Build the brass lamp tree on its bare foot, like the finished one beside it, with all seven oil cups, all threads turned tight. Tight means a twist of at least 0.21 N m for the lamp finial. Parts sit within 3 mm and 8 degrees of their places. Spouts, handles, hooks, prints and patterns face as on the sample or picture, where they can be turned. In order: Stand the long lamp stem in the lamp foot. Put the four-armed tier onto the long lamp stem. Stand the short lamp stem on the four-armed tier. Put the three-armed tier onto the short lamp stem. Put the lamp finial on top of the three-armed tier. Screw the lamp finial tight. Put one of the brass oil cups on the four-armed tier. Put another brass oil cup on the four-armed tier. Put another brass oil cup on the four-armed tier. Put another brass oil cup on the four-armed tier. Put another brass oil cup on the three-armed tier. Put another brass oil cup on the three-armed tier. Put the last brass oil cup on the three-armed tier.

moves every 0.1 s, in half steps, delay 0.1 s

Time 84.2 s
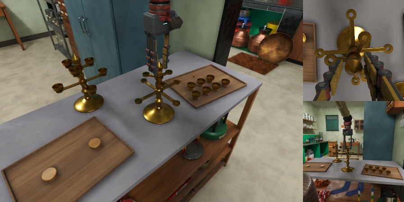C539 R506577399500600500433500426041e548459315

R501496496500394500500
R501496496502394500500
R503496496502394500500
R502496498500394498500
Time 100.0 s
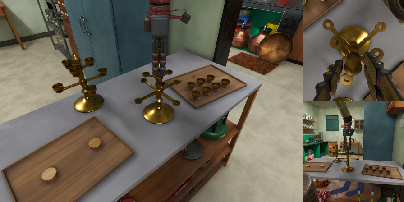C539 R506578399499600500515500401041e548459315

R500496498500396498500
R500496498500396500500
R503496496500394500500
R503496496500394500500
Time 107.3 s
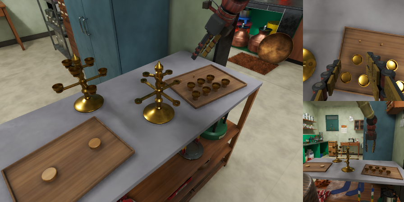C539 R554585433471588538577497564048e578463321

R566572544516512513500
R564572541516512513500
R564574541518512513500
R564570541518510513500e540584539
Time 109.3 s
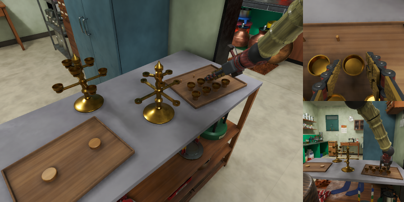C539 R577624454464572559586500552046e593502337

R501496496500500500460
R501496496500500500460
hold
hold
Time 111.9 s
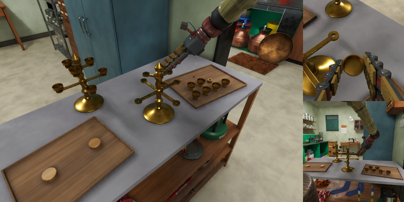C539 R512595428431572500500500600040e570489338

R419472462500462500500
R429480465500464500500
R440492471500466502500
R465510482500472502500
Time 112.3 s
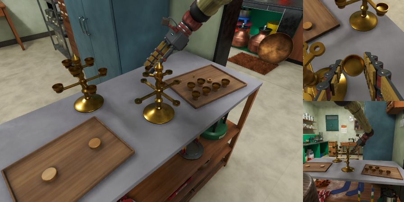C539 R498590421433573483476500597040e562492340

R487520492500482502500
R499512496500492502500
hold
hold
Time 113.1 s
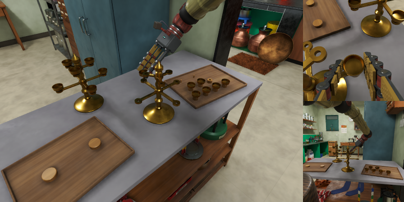C539 R492595419436572473461500592040e558500344

R501514496
R501512496
R501510496
R501504496
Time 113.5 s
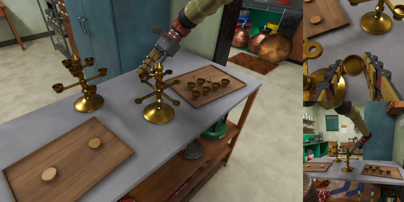C539 R492599419436572474462500592040e558502345

hold
hold
R501500496500500500510
R501500496500500500509
hold
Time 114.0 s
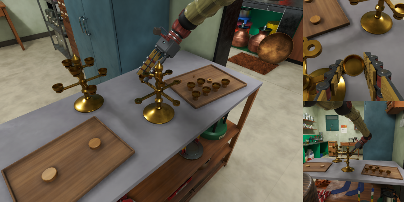C539 R492599419436572474462500592040e558503345

hold
hold
hold
hold
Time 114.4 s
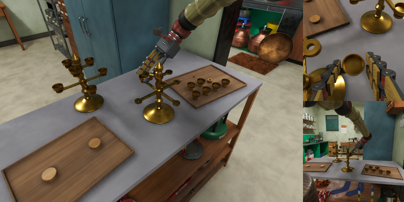C539 R492599419436572474462500592049e558502345

hold
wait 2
R506480499
R514464502500502500500
R535458510502510500500
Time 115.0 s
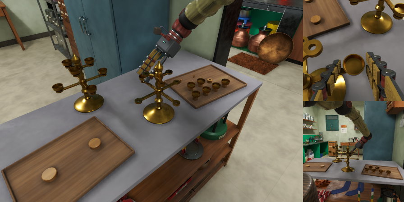C539 R493597420436572474462500592049e559502345

R553466513500520500500
R562486517500530500500
R564506519500534498500
R564518517500536498500
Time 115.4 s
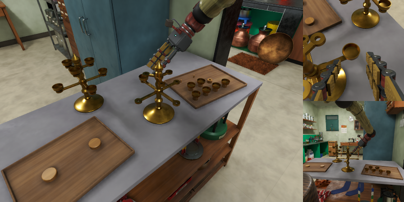C539 R506594424432572487481500598049e567492341

R562518519500536500500
R564518517500536500500
R564518517500536498500
R564516519500536498500
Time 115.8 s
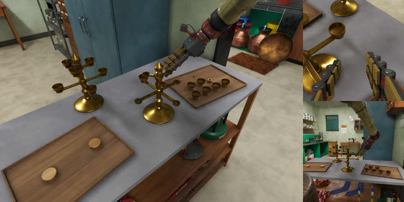C539 R518598428431572503505500600049e573489339

R564516517500536500500
R564518517500536500500
R564518519500536498500
R564518517500536498500
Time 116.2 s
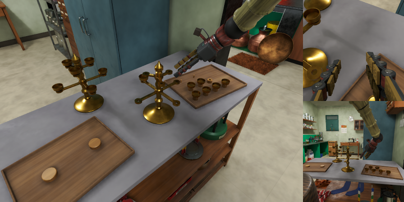C539 R534603433435573523535501594049e580486335

R564516519502536498500
R564518517500536500500
R564516517500536500500
R566518517500536498500
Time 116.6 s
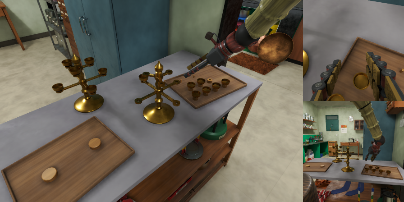C539 R548608438444573540558501581049e584486333

R564516517500534498500
R560514516500534498500
R556514514500532500500
R543512509500526500500
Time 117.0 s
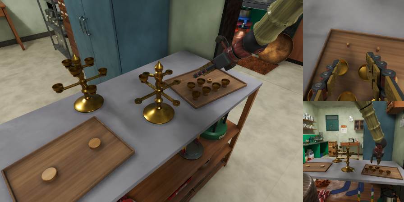C539 R561612442456573552577501564049e587487332

R529506507502518498500
R514500502
hold
hold
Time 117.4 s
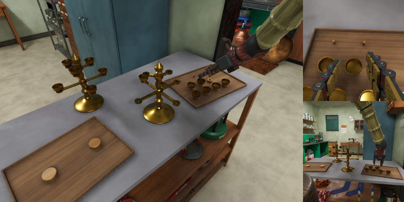C539 R565613443460573556582500558049e588488331

hold
R498508500
R496520501
R493534505
R493538507500500500500
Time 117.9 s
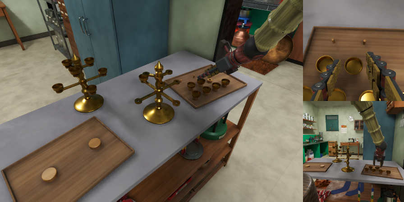C539 R565618444460573556581500558049e587491333

R493534505
R495522503500500500460
R498508500500500500460
R498502498502502500460
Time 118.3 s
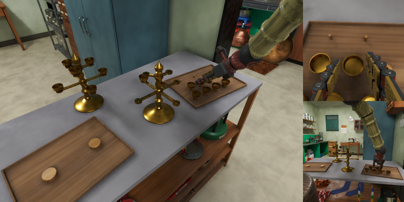C539 R564624446460573555581500558049e587496335

hold
R500496498500500500500
hold
R501498496
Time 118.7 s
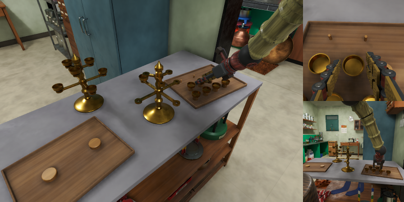C539 R564624446460573556582500558049e587497335

hold
hold
R498494498500500500460
R498496498500500500490
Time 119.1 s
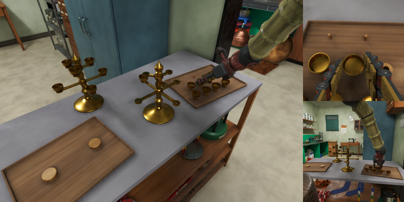C539 R564624446460573556582500558040e587497335

R500496498502500500490
R501496496502500500490
hold
hold
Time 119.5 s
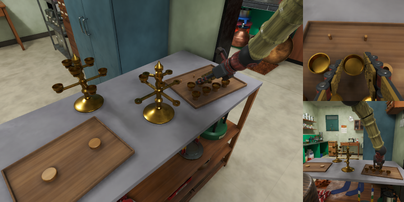C539 R564624446460573556582500558039e587497335

R499478496
R497456495500498500500
R483434483500492500500
R465428466500486500500
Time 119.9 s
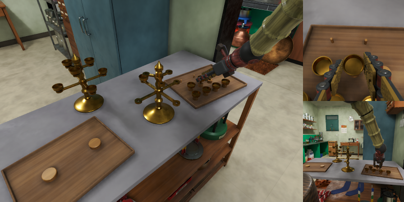C539 R562617445459573555580500560039e586491333

R446432448500478500500
R432438435498472500500
R427442431498468500500
R424442432500466500500
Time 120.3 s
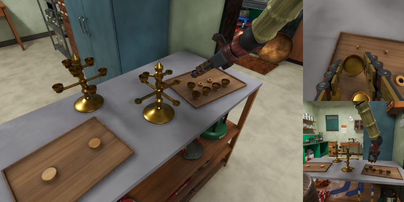C539 R551605434452573549571500571039e584481327

R424442432500468500500
R425442430498468502500
R429448431498468502500
R436462438500468502500
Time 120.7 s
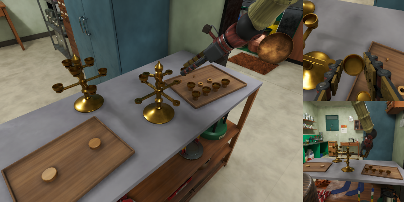C539 R533592418441573534550500587039e578469319

R458490460500474500500
R481514480498482500500
R493516493498490502500
R499506496500496502500
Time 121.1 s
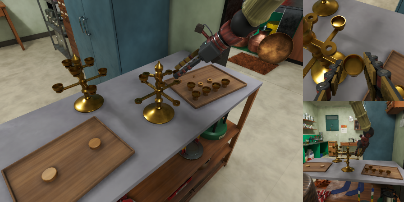C539 R528593413437573526538500592039e576469319

hold
hold
hold
hold
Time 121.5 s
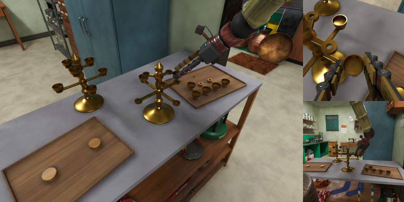C539 R528593413436573525537500593039e577470320

R498506498
R498512498
R500516498
R500514498
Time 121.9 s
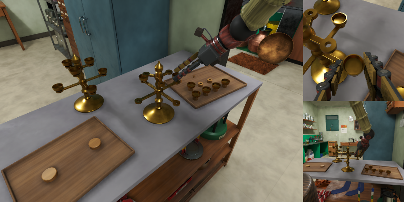C539 R527596413436573525537500593039e576472321

R501512496
R501510496
hold
R498500498
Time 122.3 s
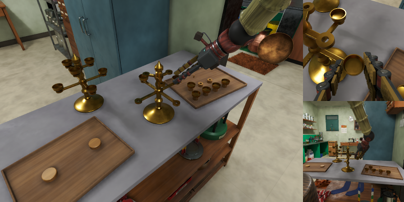C539 R528599413436573525537500593039e576473322

hold
hold
R499500496500500500510
hold
hold
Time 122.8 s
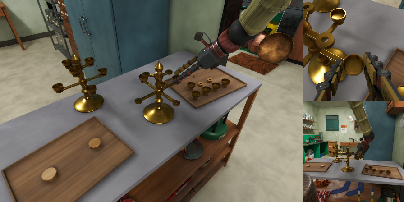C539 R528599413436573525537500593040e576473322

hold
hold
hold
hold
R500496498
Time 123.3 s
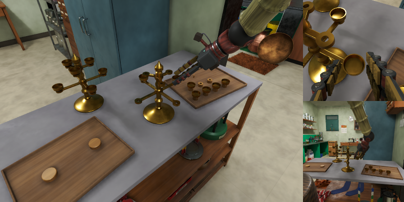C539 R527599413436573525537500593050e576474322

hold
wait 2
R505480495
R515464496500502498500
R532456512497508493500
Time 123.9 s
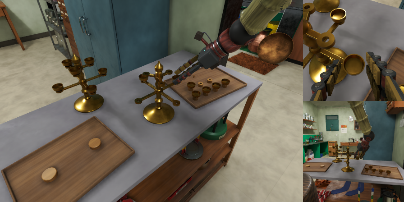C539 R528597413436573525537500593049e577473322

R547466531492514488500
R554492550489520484500
R555522560487526482500
R549546557487528480500
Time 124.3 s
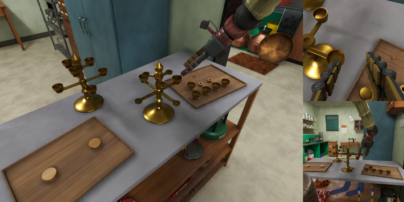C539 R540595423449581528551503586049e578470324

R544556550488528478500
R539560543489528480500
R534558538491526482500
R526548527493520485500
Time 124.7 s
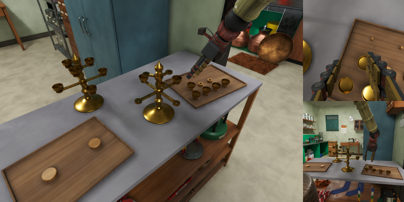C539 R549608433466590528567502574050e576477334

R517532519496512489500
R509512508499506494500
hold
hold
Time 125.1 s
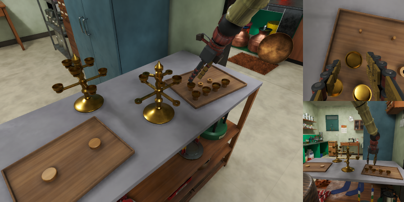C539 R551612436473592527571500570050e575481336

hold
R498510500
R495522503
R493534503
